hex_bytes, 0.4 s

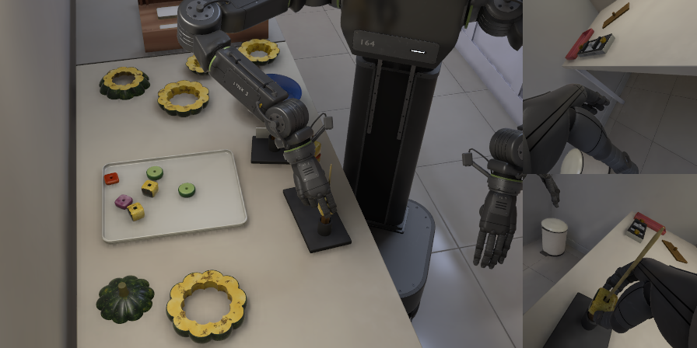R 136 951 892, 29 96 7, 23 0 -97, 26, tips 14 20 104, 20 59 105, 5 59 105, -8 36 47, -19 35 43. L 439 964 799, 0 100 0, 31 0 95, 81, tips 13 10 103, 18 -89 104, 3 -90 105, -11 -90 102, -24 -88 86. Base. Camera 1850, 0 70 72, 100 0 0

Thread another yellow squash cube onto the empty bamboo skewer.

7FB8027CD8008008009A17FA79181080585480780184C807800800800800800800800800800800800800000800800800800800800800800800800800800800800800800800800
